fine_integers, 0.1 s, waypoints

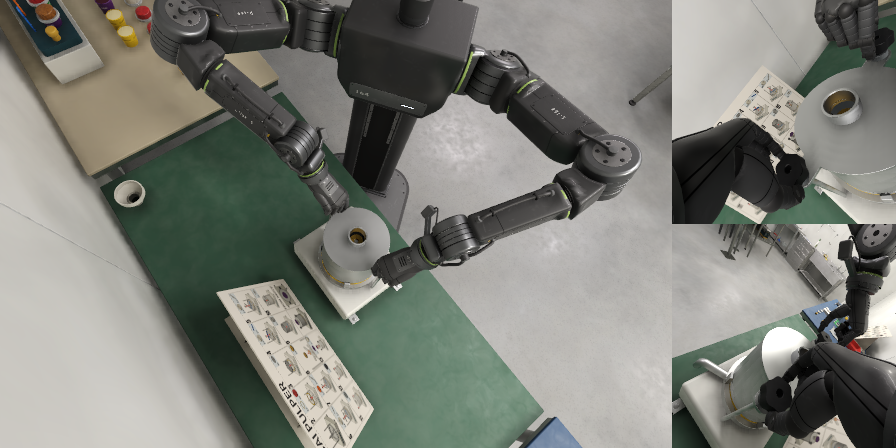R 409 -49 1023, -1 -2 -100, 34 94 -2, 18, tips 10 17 104, 13 60 105, 5 36 58, -8 34 52, -17 33 47. L 524 115 1026, -1 2 -100, -58 82 2, 19, tips 13 -18 104, 12 -63 105, 5 -36 58, -8 -34 52, -18 -33 47. Base. Camera 775 12 1844, -36 -4 -93, -30 95 7
40898,-4854,102294,-5490,-30913,342,1836,997,1722,10409,1301,6008,10484,532,3626,5818,-837,3370,5215,-1742,3316,4700,52426,11547,102588,9507,-29921,-288,1857,1270,-1832,10433,1222,-6256,10540,529,-3642,5751,-792,-3395,5190,-1781,-3329,4663,0,0,0

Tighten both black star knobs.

40807,-4699,102477,-16779,-26553,71,435,1593,3453,10000,1470,4593,10165,533,3628,5439,-831,3362,4924,-1744,3315,4504,52359,11546,102698,-2575,-31282,29,367,1331,-3185,10133,1486,-4237,10041,529,-3641,5478,-792,-3395,4992,-1787,-3430,4395,-6,10,2
